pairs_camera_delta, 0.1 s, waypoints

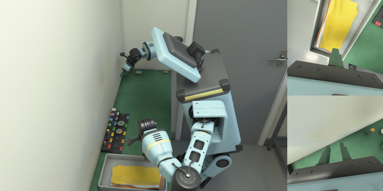R -156 -159 1901, -48 59 65, 33 -56 76, 31. L 13 302 1251, 0 80 60, -8 -60 79, 0. Base. Camera 1148, 0 -80 -60

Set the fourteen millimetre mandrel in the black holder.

R: position x=+6 y=-52 z=+68 rotation rx=+0.4 ry=+2.3 rz=+1.6 | L: position x=+0 y=+0 z=+0 rotation rx=+0.0 ry=+0.0 rz=-0.2 | base forward=+0 left=+0 turn_left=+0.0
